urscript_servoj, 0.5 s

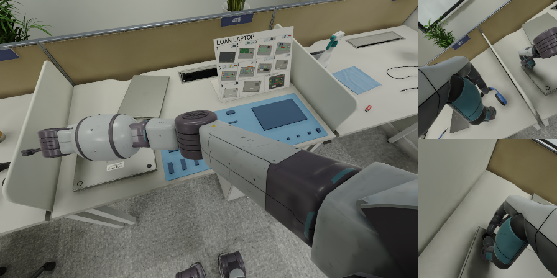R joints 79 -13 -86 62 17 -72 89, 703 400 771, 5 14 -99, 100 -3 5, 0, tips 24 43 133, 27 72 135, 9 56 81. L joints 89 114 -75 124 85 -43 15, 459 600 1066, 0 1 -100, -100 -1 0, 20, tips 21 -30 153, 22 -86 154, 9 -54 93. Torso joints 486. Base. Head -17 58. Camera 177 -20 1436, 51 -15 -85, -29 -96 0
servoj([1.3759, -0.2329, -1.5077, 1.0836, 0.2923, -1.2500, 1.5536]) # right
rq_move(255) # right
set_thumb([0.024, 0.043, 0.133]) # right
set_index([0.027, 0.072, 0.135]) # right
set_middle([0.009, 0.056, 0.081]) # right
servoj([1.5450, 1.9960, -1.3074, 2.1587, 1.4774, -0.7486, 0.2674]) # left
rq_move(213) # left
set_thumb([0.021, -0.030, 0.153]) # left
set_index([0.022, -0.086, 0.154]) # left
set_middle([0.009, -0.054, 0.093]) # left
set_torso([0.486])
set_base([0.000, 0.000, 0.0000])
set_head([-0.2896, 1.0086])

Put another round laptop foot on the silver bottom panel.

servoj([1.3657, -0.2417, -1.5116, 1.0537, 0.2853, -1.2308, 1.5518]) # right
set_thumb([0.025, 0.052, 0.130]) # right
set_index([0.028, 0.065, 0.133]) # right
set_middle([0.009, 0.056, 0.078]) # right
servoj([1.5448, 1.9919, -1.3066, 2.1527, 1.4806, -0.7495, 0.2641]) # left
set_thumb([0.022, -0.030, 0.153]) # left
set_base([0.000, 0.000, 0.0001])
